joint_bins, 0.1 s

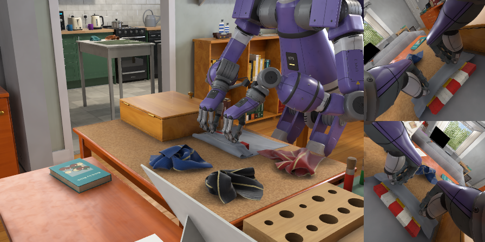R joints 40 24 -50 121 5 -82 41, 413 -24 828, 2 0 -100, 96 28 1, 2, tips 15 38 125, 21 55 126, 4 55 125, -13 56 122. L joints 27 25 -32 125 8 -79 25, 412 86 828, 2 0 -100, -96 28 -2, 2, tips 15 -38 125, 21 -55 125, 4 -56 125, -13 -56 121. Torso joints 454. Base. Camera 1189 924 1239, -54 -79 -30, -83 56 -1

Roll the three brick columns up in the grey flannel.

127 128 128 128 127 129 128 5 128 128 128 128 128 128 128 128 128 128 128 128 128 128 128 127 128 129 128 6 128 128 128 128 128 128 128 128 128 128 128 128 128 128 128 128
